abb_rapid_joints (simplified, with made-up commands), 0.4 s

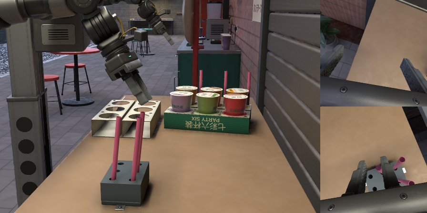R joints 104 115 -98 119 -68 -16 -70, 315 -665 256, 50 -20 -85, -35 -94 1, 26. L joints 115 76 -113 121 -57 -18 -55, 533 450 307, 61 -5 -79, -9 -100 0, 104. Torso joints 781. Base. Camera 252 -1611 469, 10 97 -24, 99 -11 0
T_ROB_R: MoveAbsJ [104.5,115.2,-97.6,118.9,-67.9,-15.7,-70.3], v10, fine, tool0;
T_ROB_R: g_MoveTo 26.0;
T_ROB_L: MoveAbsJ [114.6,75.9,-113.3,120.7,-57.5,-18.2,-54.9], v10, fine, tool0;
T_ROB_L: g_MoveTo 103.8;
Set_torso [781.2];
Set_base [0.0,0.0,0.0];

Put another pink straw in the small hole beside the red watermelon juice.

T_ROB_R: MoveAbsJ [104.4,115.4,-98.6,118.6,-67.0,-16.6,-70.8], v20, fine, tool0;
T_ROB_L: MoveAbsJ [114.5,75.9,-113.3,120.8,-57.4,-18.3,-54.9], v10, fine, tool0;
Set_base [-0.1,0.0,0.0];
